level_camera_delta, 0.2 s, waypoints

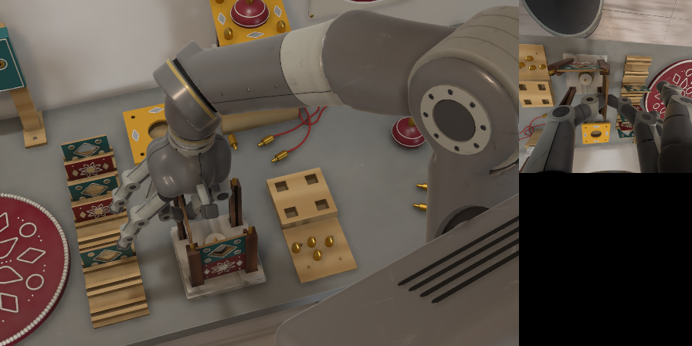R -104 932 585, -13 99 0, -95 -12 -28, 0, tips 0 -11 175, 30 95 176, 0 9 177, -30 95 176. Base. Camera 1931, 1 82 57, 100 -1 0

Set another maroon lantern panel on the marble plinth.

R499525503496500499501t500519490i500500500m500469483r500500500 B500500500
